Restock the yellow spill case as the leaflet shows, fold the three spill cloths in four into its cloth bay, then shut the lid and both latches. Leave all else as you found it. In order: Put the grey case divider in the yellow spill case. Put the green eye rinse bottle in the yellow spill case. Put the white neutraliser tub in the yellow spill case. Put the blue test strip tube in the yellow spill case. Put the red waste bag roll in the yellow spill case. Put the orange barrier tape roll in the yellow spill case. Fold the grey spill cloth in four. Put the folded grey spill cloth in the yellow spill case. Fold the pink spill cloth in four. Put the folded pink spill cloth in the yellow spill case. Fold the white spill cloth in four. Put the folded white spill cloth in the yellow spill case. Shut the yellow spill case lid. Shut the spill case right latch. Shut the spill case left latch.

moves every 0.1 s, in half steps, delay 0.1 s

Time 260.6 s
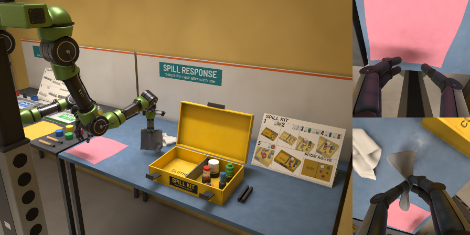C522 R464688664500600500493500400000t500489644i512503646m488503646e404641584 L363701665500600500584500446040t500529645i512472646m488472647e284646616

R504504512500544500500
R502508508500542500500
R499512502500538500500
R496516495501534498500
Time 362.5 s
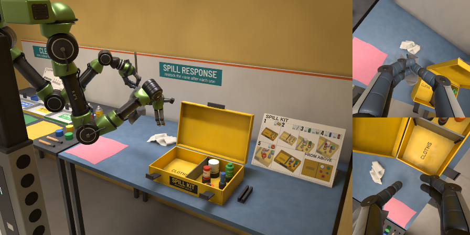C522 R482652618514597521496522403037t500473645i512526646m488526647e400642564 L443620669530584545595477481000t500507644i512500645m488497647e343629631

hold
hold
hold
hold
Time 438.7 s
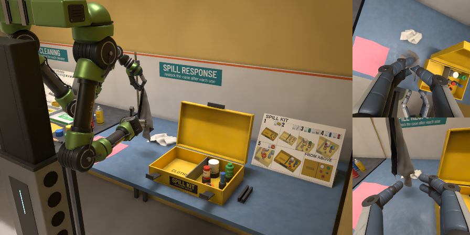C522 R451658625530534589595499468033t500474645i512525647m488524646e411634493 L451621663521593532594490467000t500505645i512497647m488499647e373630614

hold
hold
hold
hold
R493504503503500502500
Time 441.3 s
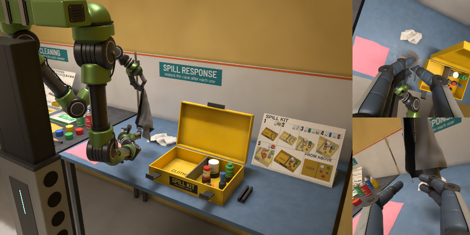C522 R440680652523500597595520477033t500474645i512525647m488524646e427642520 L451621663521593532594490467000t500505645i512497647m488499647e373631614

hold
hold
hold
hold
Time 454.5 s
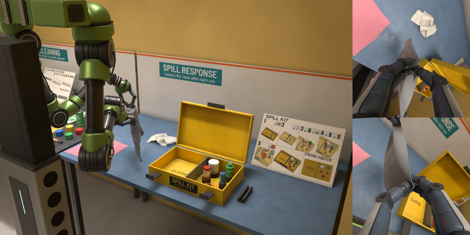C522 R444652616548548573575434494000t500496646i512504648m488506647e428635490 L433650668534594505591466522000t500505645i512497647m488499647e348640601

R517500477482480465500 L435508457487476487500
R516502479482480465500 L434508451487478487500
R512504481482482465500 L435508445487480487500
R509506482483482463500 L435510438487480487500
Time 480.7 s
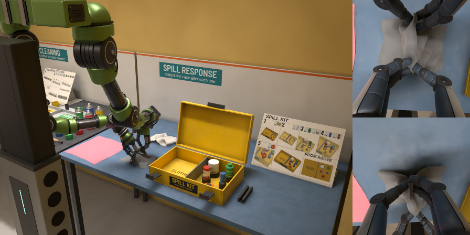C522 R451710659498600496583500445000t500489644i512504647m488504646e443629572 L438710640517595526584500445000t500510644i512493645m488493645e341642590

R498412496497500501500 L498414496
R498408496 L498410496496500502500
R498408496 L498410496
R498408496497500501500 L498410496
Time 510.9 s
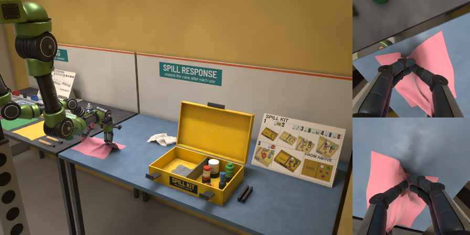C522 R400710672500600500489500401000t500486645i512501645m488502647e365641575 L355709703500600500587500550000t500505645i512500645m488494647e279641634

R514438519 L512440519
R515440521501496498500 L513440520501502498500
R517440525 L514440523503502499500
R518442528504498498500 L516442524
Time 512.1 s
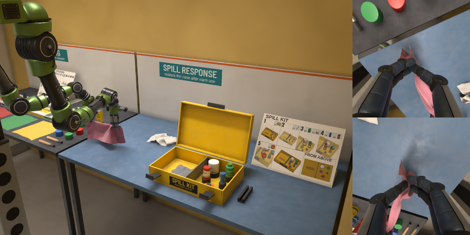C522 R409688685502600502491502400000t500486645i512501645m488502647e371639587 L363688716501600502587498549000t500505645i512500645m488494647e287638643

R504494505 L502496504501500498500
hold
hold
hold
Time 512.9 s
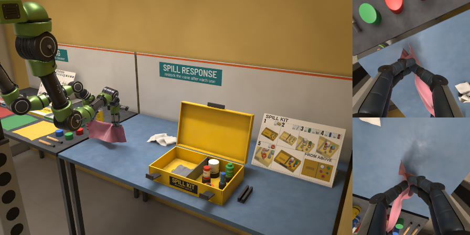C522 R410688686502600502491503400000t500486645i512501645m488502647e372638588 L363688716502600503587497549000t500505645i512500645m488494647e287638643

hold
hold
hold
hold
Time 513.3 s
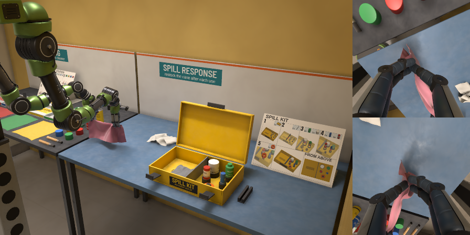C522 R410688686502600502491503400000t500486645i512501645m488502647e372638588 L363688716502600503587497549000t500505645i512500645m488494647e287638643

hold
hold
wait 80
R495496492503500499500 L495496492
R491494485 L491494485503500499500
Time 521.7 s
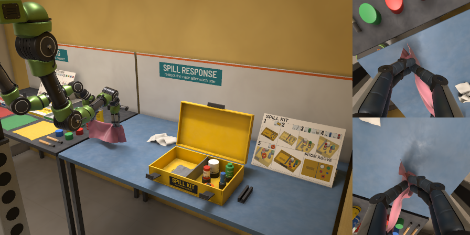C522 R410688686502600503491503400000t500487645i512501645m488503647e372638588 L363688716502600503587497549000t500505645i512500645m488494647e287638643

R480490471504500498500 L480490471
R472486459504500498500 L472486459504500498500
R462484443505500496500 L461484445504502498500
R457484433505500496500 L456484435505502496500
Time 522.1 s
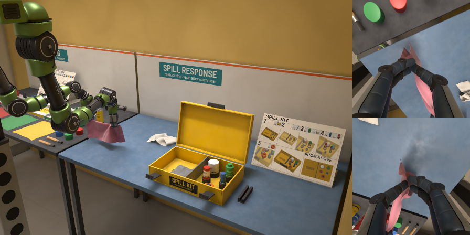C522 R406686681503600505491505401000t500487645i512501645m488503647e369640582 L360686711503600505587495548000t500505645i512500645m488494647e282640638

R453488428505498496500 L453488428507502497500
R453492425505498496500 L451492424507502497500
R451494424505498496500 L451494424505502496500
R451496424505498496500 L450496426504502498500
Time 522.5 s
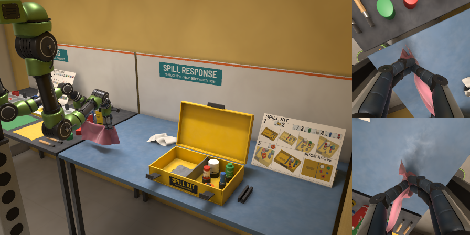C522 R399685670505600508492508401000t500487645i512501645m488503647e363642569 L353685700505600508588492547000t500505645i512500645m488494647e273642628

R449496423504496498500 L450496426504502498500
R451498424504496498500 L450498426504504498500
R452498427504496498500 L452500427505504496500
R455500429505496496500 L453500428505504496500
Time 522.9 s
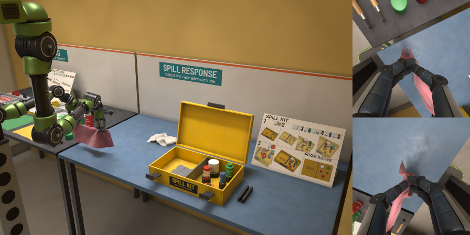C522 R392684659507599510494511401000t500487645i512501645m488503647e357642555 L345684689507599510588489546000t500505645i512500645m488494647e262642618

R456504435505496496500 L457502433507504497500
R462506440505496496500 L460504439506504499500
R467510451505496496500 L467510451506506499500
R476514463504496498500 L476516463
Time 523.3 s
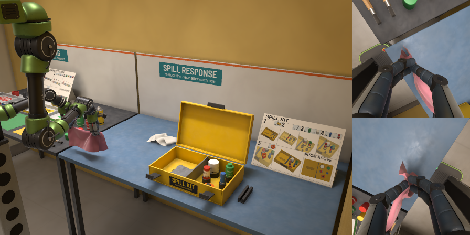C522 R386685649509599513497513401000t500487645i512501645m488503647e354640543 L339685679508599513589487543000t500505644i512500645m488494647e252640610

R488520481 L487522483
R499526497 L499528497501502498500
R511532516 L509532515500500500500
R519538531496500502500 L520536529497500501500
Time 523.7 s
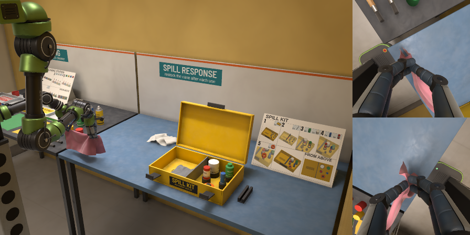C522 R385689648509599514498514401000t500487645i512501645m488503647e353639540 L338689678509599514590486542000t500505644i512500645m488494647e250639609

R525538539495502504500 L525538539493498503500
R529540544492504505500 L529538544492496505500
R529540544492504505500 L529540547492494505500
R531540545492504505500 L529540544492494505500
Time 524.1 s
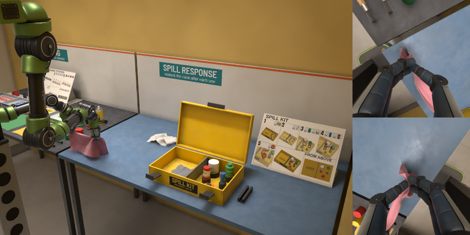C522 R389695654507599510496511401000t500487645i512501645m488503647e356641549 L342695684507599511589489544000t500505644i512500645m488494647e257641614

R529542544492504505500 L529542544492496505500
R527544543494504506500 L527544543492496505500
R527544540494504506500 L527544543492498505500
R527546540494504506500 L527546540492498505500
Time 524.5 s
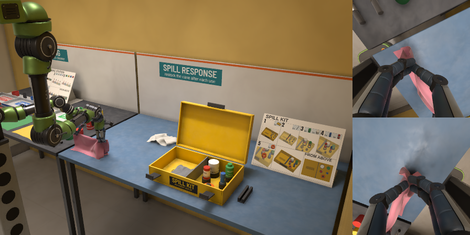C522 R393702661504600506494507400000t500487645i512501645m488503647e359642559 L346702691504600506589494546000t500505644i512500645m488494647e265642621

R527546540492504505500 L527546540492498505500
R527546540492502505500 L527546540493496503500
R527544540492502505500 L527544540493496503500
R527542540493502503500 L527542540493496503500
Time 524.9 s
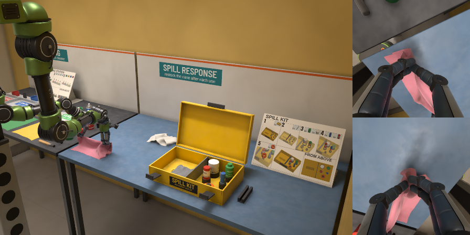C522 R397710667501600502492502400000t500487645i512501645m488503647e363642569 L351710698502600502588498548000t500505644i512500645m488494647e273642628

R527540540495502504500 L527540540494498506500
R527536540495502504500 L525536542494498506500
R527532540492502505500 L527532540494498506500
R527528540492504505500 L527528540492498505500
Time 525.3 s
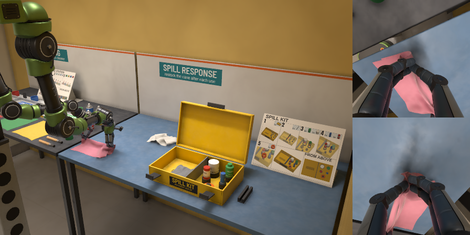C522 R402716674499600498491498400000t500487645i512501645m488503647e367641579 L355716704499600498587502549000t500504644i512500645m488494647e281640637

R525524539 L524524537493498503500
R521520534495502504500 L522522533493498503500
R515516526 L516516524
R511510516496500502500 L510510518
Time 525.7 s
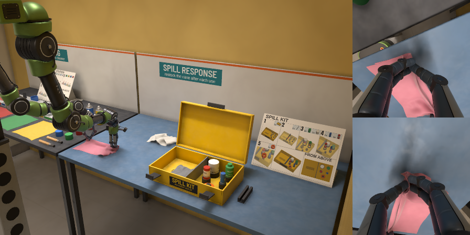C522 R405720680496600495490495401000t500487645i512501645m488503647e372638589 L359720710497600495587506549000t500504644i512500645m488494647e288637644

R506506509 L505504510
hold
hold
hold
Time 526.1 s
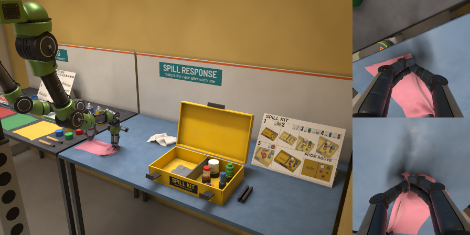C522 R406721681496600494490494401000t500487645i512501645m488503647e373637591 L359721711497600494587506550000t500504644i512500645m488494647e289637646

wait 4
Rt500520491i500490494m500485492 Lt500484491i500509495m500515492
Rt500509495i500501498m500498496 Lt500497496i500497499m500503496
Rt500496499i500515501m500513499 Lt500512500i500484501m500490498
Rt500491501i500519502m500518500 Lt500518501i500480502m500485499
Rt500488502i500519502m500519501 Lt500519503m500484501
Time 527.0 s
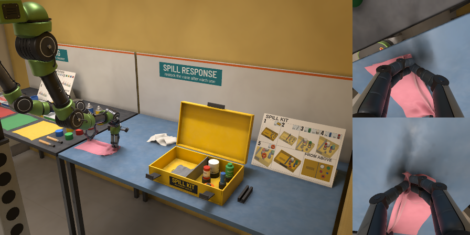C522 R406721681496600494490494401004t500487644i512508645m488508646e373637591 L359721711497600494587506550000t500509643i512493645m488491645e289637646

Rt500492502i500511501m500511501 Lt500510501m500490501
Rt500497500i500504500m500504500
Lm500499500
Ri500499500
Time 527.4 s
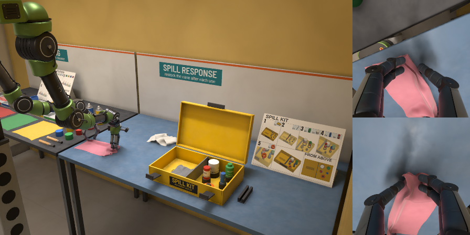C522 R406721681496600494490494401027t500478645i512521647m488521647e373637591 L359721711497600494587506550026t500523645i512479647m488478646e289637646

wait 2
R499494497 L499494497
R499488497 L498490499
R499478497501500498500 L498480499
R499470497503498499500 L497470498502502501500
R499460497503496499500 L496458495503504499500
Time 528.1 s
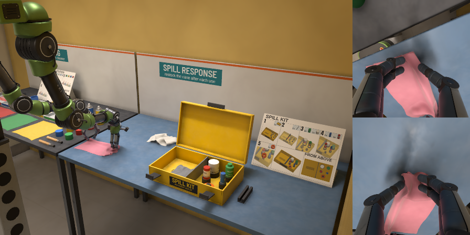C522 R406718681496600495490494401027t500478645i512521647m488521647e372638590 L359718711497600495587506549026t500523645i512479647m488478646e289637645

R498452499503490499500 L495452492504508498500
R497446501504484498500 L493448489505516496500
R497444501504476498500 L490446482505522496500
R496444502504470498500 L489444476508528495500
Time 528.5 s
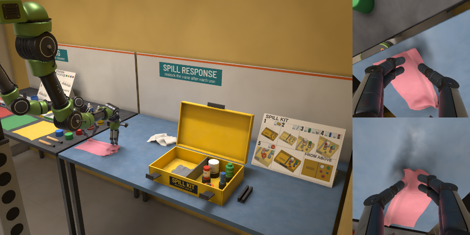C522 R406711681498600496497496400027t500478645i512521647m488521647e372638588 L359711710498600497590503544026t500523645i512479647m488478646e286638642

R495444504504464498500 L486444470508532495500
R494444506506462499500 L487444468509536494500
R494446506506460499500 L486446465509536494500
R492450505506460499500 L486450463508538495500
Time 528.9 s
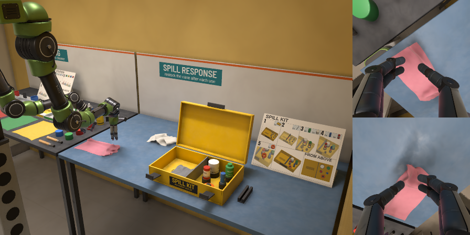C522 R406702682499600498516499401027t500478645i512521647m488521647e372639587 L357702706501600502596499527026t500523645i512479647m488478646e280640637

R488454504504458498500 L487454461507538497500
R483460504504458498500 L487462456506538499500
R481466504504458498500 L488466455506536499500
R476472504504460498500 L489472450504536498500
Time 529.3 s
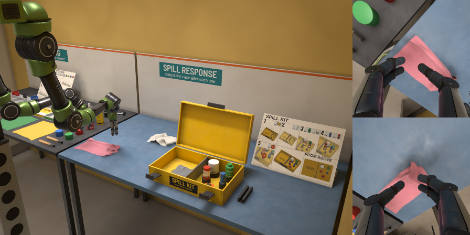C522 R404696683501600501538500407027t500478645i512521647m488521647e372638588 L355696700503600506600497507026t500523645i512479647m488478646e276641632

R475474503503460499500 L489474450503536499500
R475476503501462498500 L489478453503534499500
R477480502501466498500 L491480459504532500500
R483484501501474498500 L492486467502524501500
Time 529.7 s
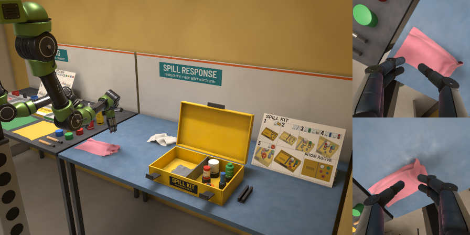C522 R400692683502600502556501417027t500478645i512521647m488521647e372638589 L354693692504600507599496489026t500523645i512479647m488478646e273642629

R488488500501482498500 L494488475502518501500
hold
R497496501500494500500
hold
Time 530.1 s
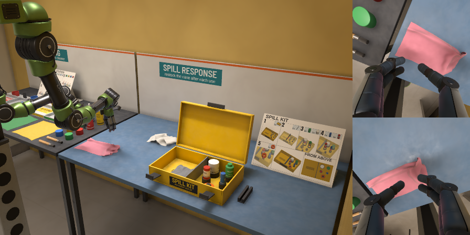C522 R399691684502600503562501422027t500478645i512521647m488521647e372638590 L353691690505600508598497481026t500523645i512479647m488478646e272642628

hold
hold
hold
R500502504500498500500t500492500i500508500m500508500 L503504492500504500500t500508500i500491500m500492500
R501506513500494500500 L509512486500508500500
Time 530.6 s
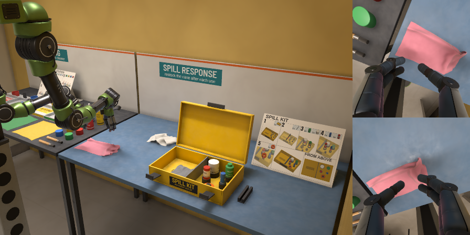C522 R399691684502600503563501422029t500476645i512522647m488523647e373638590 L353691689504600507598497480029t500524645i512478647m488477646e272642628

R502514530499486502500t500493500 L520526475499516502500
R506524546496478502500 L531538465498524503500
R504534561496472502500i500502500 L543554458497530505500
R500544568496468502500 L552566455494536506500
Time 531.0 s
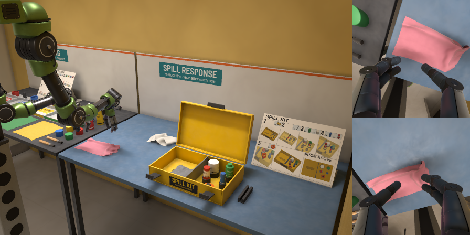C522 R399695690501600501570500429043t500470645i512529647m488529647e376634598 L357696685504600506595498470043t500530645i512471647m488471646e274642629

R490552569497470501500 L558574454494536506500
R480556565499472502500 L560578457492536505500
R472556556500476500500 L554578463492532505500
R468552544500480500500 L548574473493526503500
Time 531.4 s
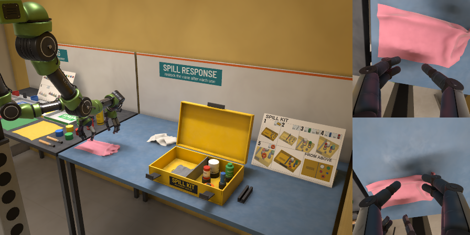C522 R398703701500600500580500440043t500469645i512530647m488529647e380626612 L366709679501600502588500453043t500530645i512470647m488471646e282640634

R466544531 L534568484496518502500
R469536519 L524560489
R475528510 L511550493
R479520503502498501500 L503542495
